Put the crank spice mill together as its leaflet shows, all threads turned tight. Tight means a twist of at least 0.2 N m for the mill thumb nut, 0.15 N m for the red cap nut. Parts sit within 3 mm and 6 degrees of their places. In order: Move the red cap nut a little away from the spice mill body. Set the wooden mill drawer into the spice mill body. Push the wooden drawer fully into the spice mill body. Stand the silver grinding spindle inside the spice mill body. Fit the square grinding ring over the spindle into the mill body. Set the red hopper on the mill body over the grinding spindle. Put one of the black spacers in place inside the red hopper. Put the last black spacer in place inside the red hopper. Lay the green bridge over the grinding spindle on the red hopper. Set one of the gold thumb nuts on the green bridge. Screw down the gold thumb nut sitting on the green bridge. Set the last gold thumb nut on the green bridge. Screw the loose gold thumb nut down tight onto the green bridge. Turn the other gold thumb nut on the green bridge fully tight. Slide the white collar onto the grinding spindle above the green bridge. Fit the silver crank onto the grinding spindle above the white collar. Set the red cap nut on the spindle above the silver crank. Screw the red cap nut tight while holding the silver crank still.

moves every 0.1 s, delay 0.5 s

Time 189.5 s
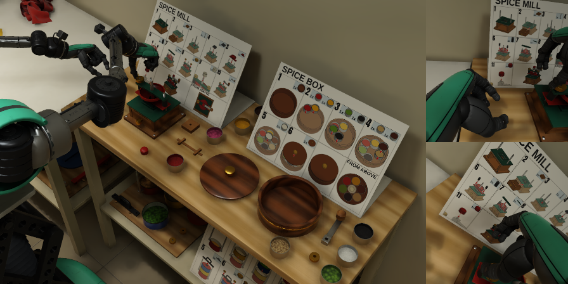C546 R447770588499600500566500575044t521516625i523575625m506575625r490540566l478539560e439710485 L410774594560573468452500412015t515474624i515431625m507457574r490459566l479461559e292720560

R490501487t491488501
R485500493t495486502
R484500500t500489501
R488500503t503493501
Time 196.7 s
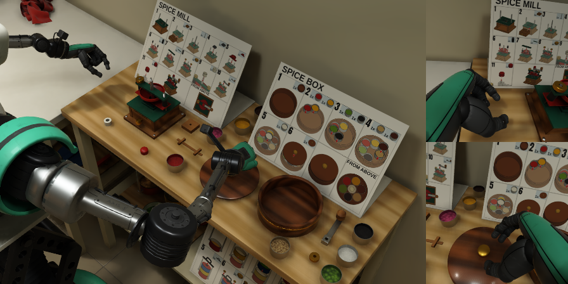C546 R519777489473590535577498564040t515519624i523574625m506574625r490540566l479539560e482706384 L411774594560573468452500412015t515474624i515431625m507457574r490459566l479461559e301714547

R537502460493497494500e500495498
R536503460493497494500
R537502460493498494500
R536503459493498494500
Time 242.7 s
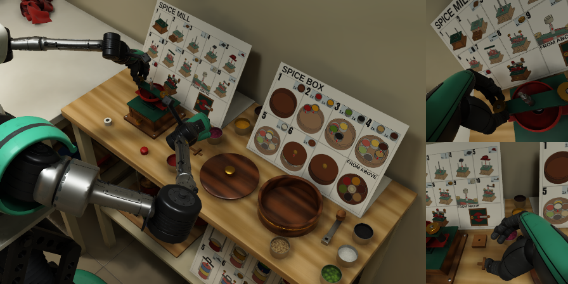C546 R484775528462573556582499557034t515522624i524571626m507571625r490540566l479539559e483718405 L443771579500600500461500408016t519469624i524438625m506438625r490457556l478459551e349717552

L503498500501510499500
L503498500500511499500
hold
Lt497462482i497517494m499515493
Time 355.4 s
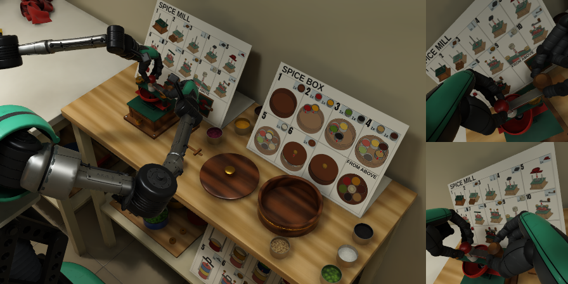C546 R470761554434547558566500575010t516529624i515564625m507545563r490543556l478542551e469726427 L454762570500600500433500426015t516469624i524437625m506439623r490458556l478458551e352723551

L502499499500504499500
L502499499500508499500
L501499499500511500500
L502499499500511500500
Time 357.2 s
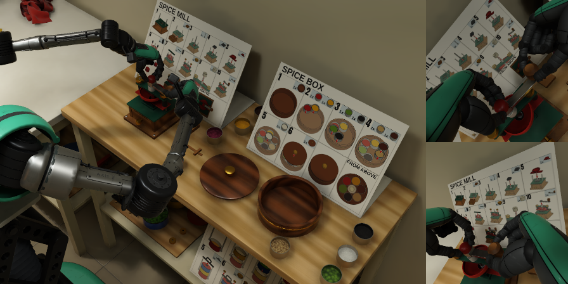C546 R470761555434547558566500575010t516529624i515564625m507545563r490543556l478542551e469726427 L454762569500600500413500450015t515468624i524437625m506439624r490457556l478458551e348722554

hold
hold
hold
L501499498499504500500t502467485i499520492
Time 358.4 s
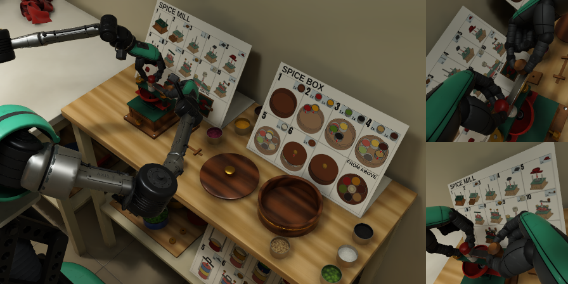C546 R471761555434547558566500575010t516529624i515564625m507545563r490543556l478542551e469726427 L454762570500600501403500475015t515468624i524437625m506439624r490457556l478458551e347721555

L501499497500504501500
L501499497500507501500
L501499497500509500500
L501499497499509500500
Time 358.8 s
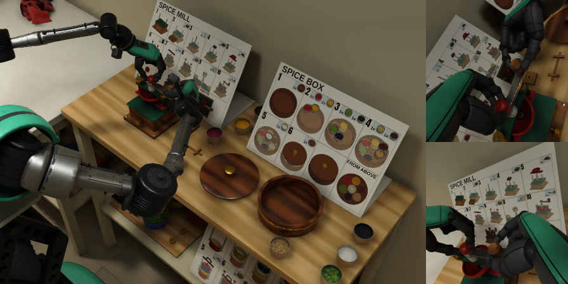C546 R470761555434547558566500575010t516529624i515564625m507545563r490543556l478542551e469726427 L454762570501600500401501486015t515468624i524437625m506439624r490457556l478458551e347721555

L501499497499509500500
L501499497500509500500
L501499497500510500500
L501499497500509500500
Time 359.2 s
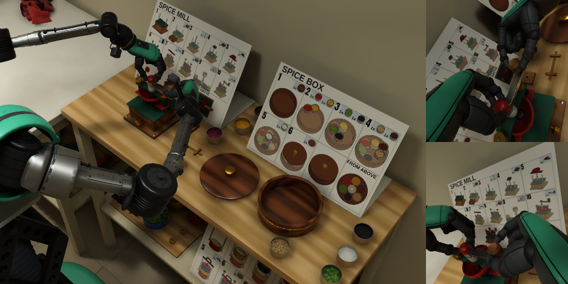C546 R471761555434547558566500575010t516529624i516564625m507545563r490543556l478542551e469726427 L454762569500600501400500493015t515468624i524437625m506439624r490457556l478458551e348721555

L500499497500506500500
hold
hold
hold
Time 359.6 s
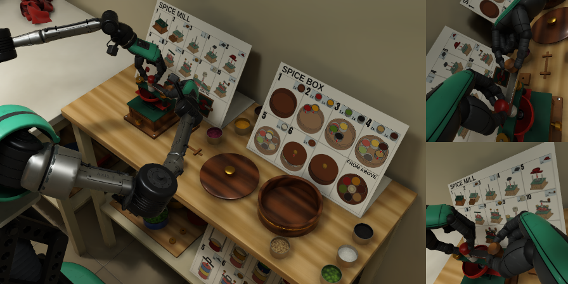C546 R470761555434547558566500575010t516529624i516564625m507545563r490543556l478542551e469726427 L454762569500600501400500504015t515468624i524437625m506439624r490457556l478458551e348720555

Lt501482494i498510497m500507497
Lt500501500i500501500m500501500
Li500499500m500499500
Lt500501500i500498500m500498500
Lt500500499i500497500m500498500
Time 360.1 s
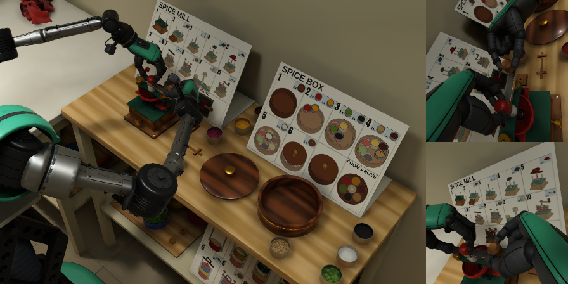C546 R471761555434547558566500575010t516529624i516564625m507545563r490543556l478542551e469726427 L454762569501600501401500510015t515468624i524437625m506439624r490457556l478458551e349720555

Lt500501500i500497500m500497500
Lt501507500i500494500m500492500r500502503l500501503
Lt501508500m500492501r500503504
Lt500505500m500496501r500502506l501502506
Lt500501500i499499500m500499501r500500504l501501503
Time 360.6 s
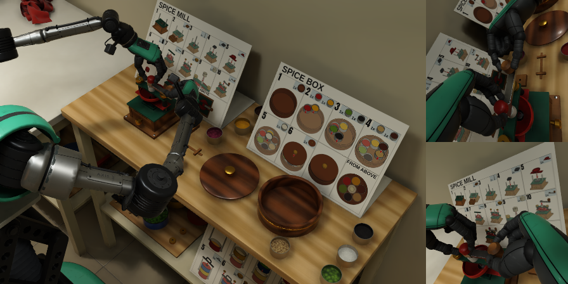C546 R470761555434547558566500575010t515529624i516564625m507545563r490543556l478542551e469726427 L454761569501600500401501511022t515472624i524435625m506436624r490457556l478458551e349720555

Lt500499500r500500503l500500503
Lr500500502l500500502
Lr500500502
Lr500500502
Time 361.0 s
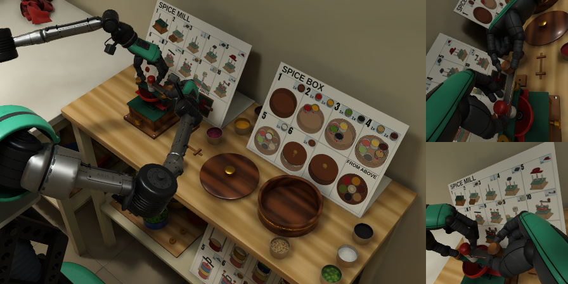C546 R470761555434547558566500575010t515529624i516564625m507545563r490543556l478542551e469726427 L454761569500600500401500511035t515479624i524429625m506429625r490460560l478460555e349720555

Lr500500502l501500501
L501500500500497500500
L500500501500483500500e494498504
L500500500499466500500l500501501
L500499500499456500500
L500499499500454500500
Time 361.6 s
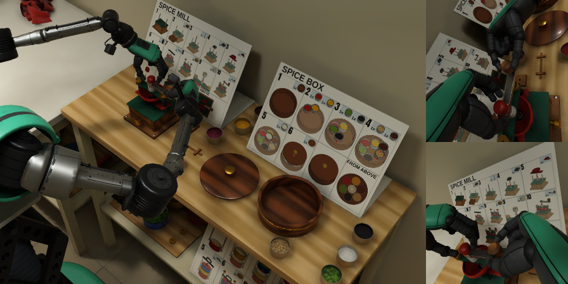C546 R470761555434547558566500575010t515529624i516564625m507545563r490543556l478542551e469726427 L454762569500600500401500511034t515478624i523429625m506429625r490460565l478460558e349720555

L500500500500453500500
L501500500500456500500
L501500499500471500500
hold
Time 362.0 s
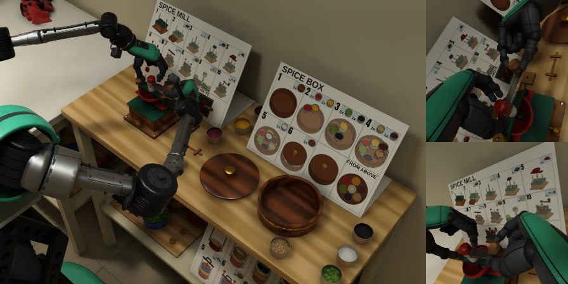C546 R470761555434547558566500575010t515529624i516564625m507545563r490543556l478542551e469726427 L454762569500600500404500473034t515478624i523429625m506429625r490460566l479461560e347720555

L500500500501497501500
hold
hold
hold
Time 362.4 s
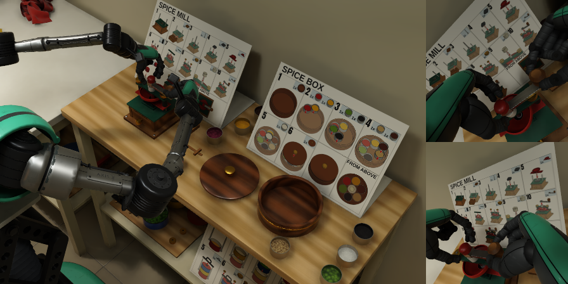C546 R470761555434547558566500575010t515529624i516564625m507545563r490543556l478542551e469726427 L454762569501600499431500428034t515478624i523429625m506429625r490460566l478461560e350722553

Lt500504500i500496500m500496500
hold
hold
hold
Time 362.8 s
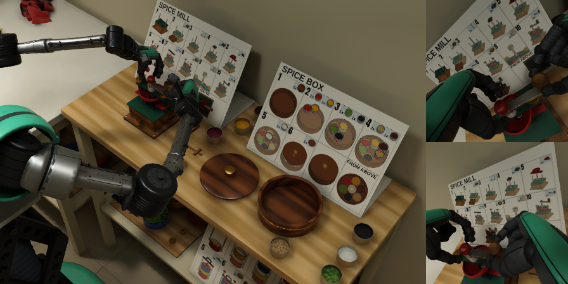C546 R470761555434547558566500575010t515529624i516564625m507545563r490543556l478542551e469726427 L454762569500600500435500424034t515478624i523429625m506429625r490460566l478461560e353722552

L502499504
L507498510
L508498512
L504499509
L500499505t500498500
L498500505t499496500
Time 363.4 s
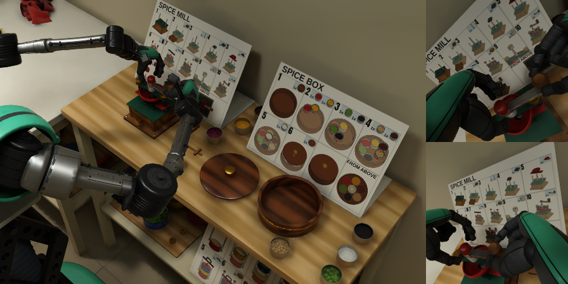C546 R470761555434547558566500575010t515529624i516564625m507545563r490543556l478542551e469726427 L454762569500600500435500424042t515482624i523425625m506425625r490460566l478461560e353722552

L498500505t499495500
L499500506t499494500
L500500505t500494500
L501500505
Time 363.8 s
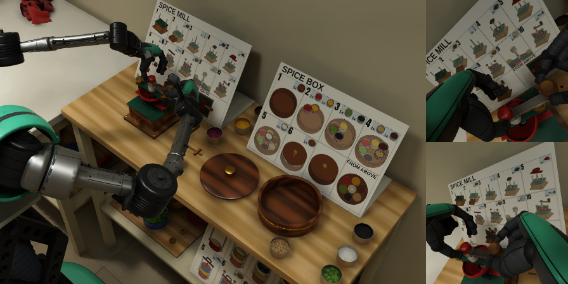C546 R470761555434547558566500575010t516529624i516564625m507545563r490543556l478542551e469726427 L456761572500600500435500424045t515485624i523425625m506425625r490460566l478461560e355721551

L501500505t501494500
L502499505t502494500
L503499504t502495500
L504499503
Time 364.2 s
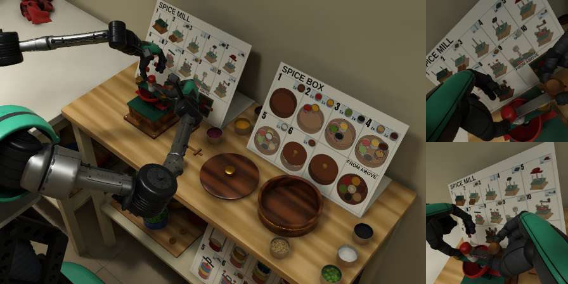C546 R470761555434547559566500575010t516529624i516564625m507545563r490543556l478542551e469726427 L455761575500600500435500424044t514484625i523425625m506425625r490460566l478461560e354721552

L504500502t503496499
L504500502
L505500502t504497499
L505500501t504499500
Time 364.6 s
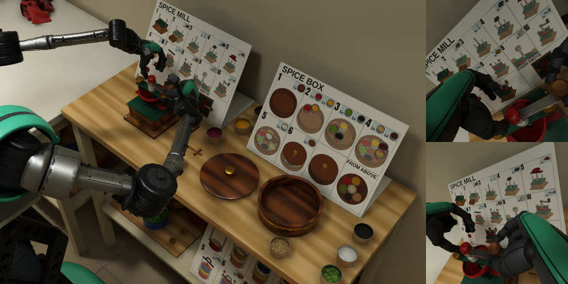C546 R470761555434547559566500575010t516529624i516564625m507545563r490543556l478542551e469726427 L456761577500600500435500424041t513481625i523425625m506425625r490460566l478461560e355720552

L506500500t505499500
L505500499t505501500
L506500498t505501500
L506500497t505502501
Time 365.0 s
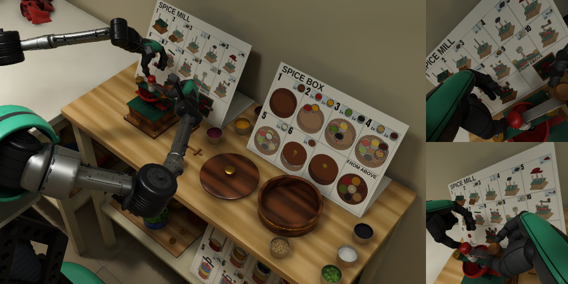C546 R470761555434547558566500575010t516529624i516564625m507545563r490543556l478542551e469726427 L457761578500600500435500424039t513479624i523425625m506425625r490460566l478461560e355720551

Rt500511497 L505501496t505504501
L505501495t505506501
L504501495
L504501494t505508501
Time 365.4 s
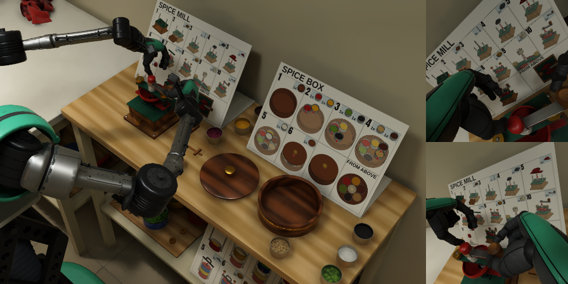C546 R470761555434547558566500575010t516529624i516564625m507545563r490543556l478542551e469726427 L458761579500600500435500424038t514478624i523425625m506425625r490460566l478461560e357719551

L503501493t504509501
L503502492t504511501
L502502492t504512501
L500502493t503514502
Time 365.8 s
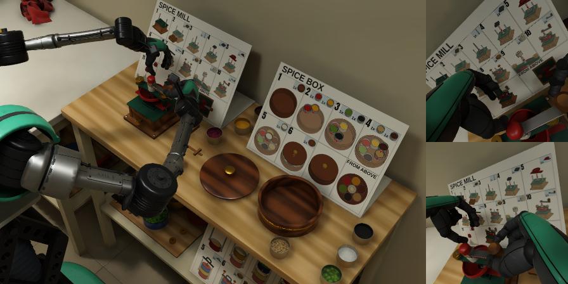C546 R470761555434547558566500575010t515529624i516564625m507545563r490543556l478542551e469726427 L460761578500600500435500424036t515476624i523425625m506425625r490460566l478461560e359719550

L500502492t503515502
L499502493t500516501
L498502492t500518501
L496502493t496517501
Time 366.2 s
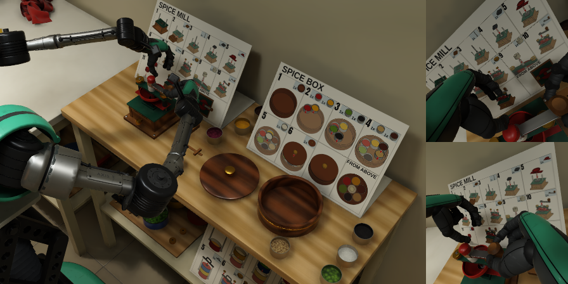C546 R471761555434547558566500575010t516529624i516564625m507545563r490543556l478542551e469726427 L462760577500600500434500424036t516476623i523425625m506425625r490460566l478461560e360719549

L495502493t495519501
L494502493t494520500
L493502494t494523500
L493502494t493526500
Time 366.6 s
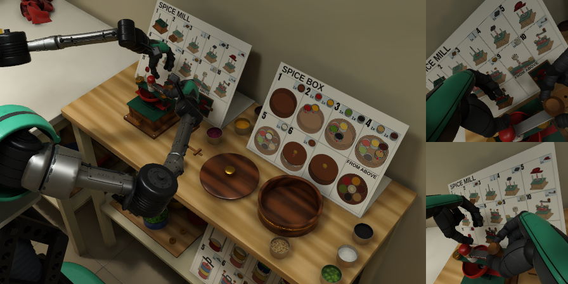C546 R471761555434547558566500575010t516529624i516564625m507545563r490543556l478542551e469726427 L462761575500600500435501424037t521477624i523425625m506425625r490460566l478461560e361719549

L492501494t493529500e494500504
L491501494t492531500
L490501495t491534500
L489501495t489536500
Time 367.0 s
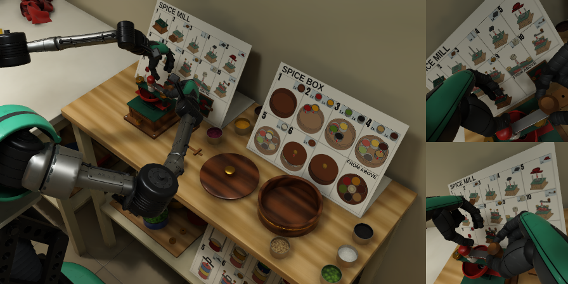C546 R471761555434547558566500575011t516528624i516564625m507545563r490543556l478542551e469726427 L462761574501600501435501424033t519473623i523425625m506425625r490460566l478461560e360720549

L488502499t487528498
L493500501t499493501
L496501502t504479502
L497501502t506478501
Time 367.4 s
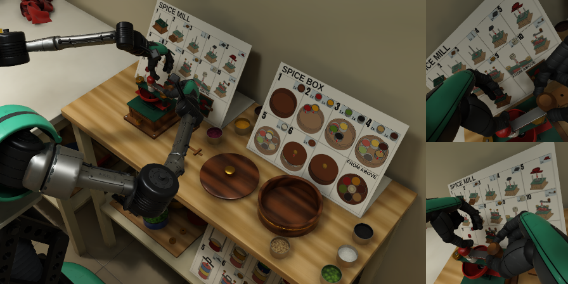C546 R471762555434547558566500575011t516528624i516563625m507545563r490543556l478542551e469726427 L461761573501600501435501424032t520472622i523425625m506425625r490460566l478461560e358720550

Lt504487500
L498499501t502493499
Lt501494500
Lt501494500
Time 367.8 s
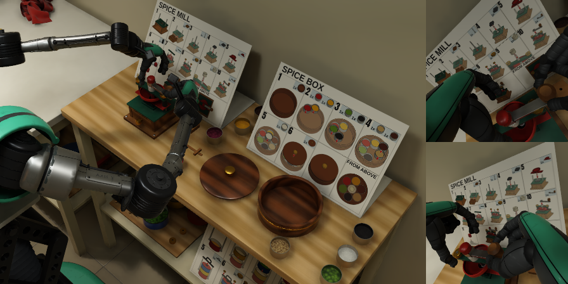C546 R470761554434547558566500575011t516528624i516563625m507545563r490543556l478542551e469726427 L457761572500600500435501424060t510500624i523425625m506425625r490460566l478461560e356720551

L501500501
L500500500t500497499i500502500m500503500
L496501496t500495499i500501500m500502499
L492501491500498500500t501490499i500503500m500504499r500500498l500499498
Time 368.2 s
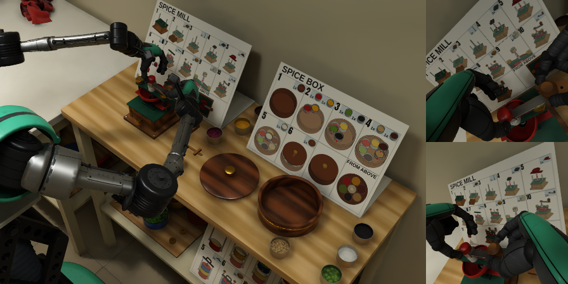C546 R470761555434547558566500575011t516528624i516563625m507545563r490543556l478542551e469726427 L456761572500600500435500424045t515485624i523425625m506425625r490460566l478461560e355721552

L493501492500486500500t501485498i500505499m500505498r500500497l501500497
L497501496499472500500t501483497i499508499m500508498r500500497l501499497
L500500498499464500500t501486497i499508499m500508499r500500497l501499497
L501500499500464500500t500507502i500498501m500497502r500500502l500500502
L501499500501476501500t501510502i501495501r500500502l500500502
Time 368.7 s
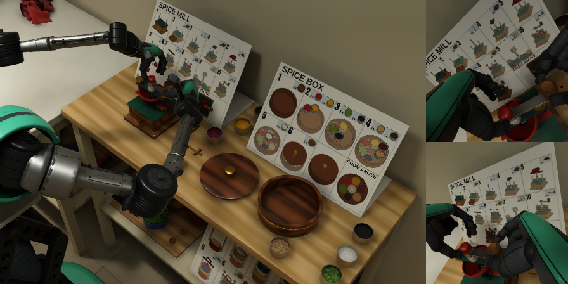C546 R471761555434547558566500575011t516528624i516563625m507545563r490543556l478542551e469726427 L455761571500600500435500424040t515482624i523426625m506427625r490460566l478461560e353721552

Lt502511502i501495501
L500500501t500504500r500500502l500500502
L500500500500500500500t500499500
Le499497502
